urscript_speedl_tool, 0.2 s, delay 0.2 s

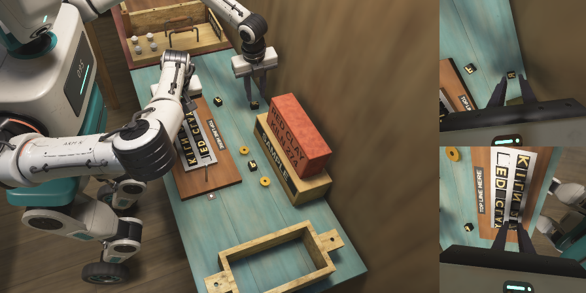R -109 766 646, -8 98 20, -94 0 -35, 25. L 140 780 758, 15 99 3, 96 -15 23, 33. Base. Camera 845, 2 82 57, 100 -3 0

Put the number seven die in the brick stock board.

speedl(in_tool([0.000, 0.000, -0.002, 0.00, 0.00, 0.00]), a=5) # right
rq_move(255) # right
speedl(in_tool([0.000, 0.000, 0.000, 0.00, 0.00, 0.00]), a=5) # left
rq_move(189) # left
set_base([0.000, 0.000, 0.00])
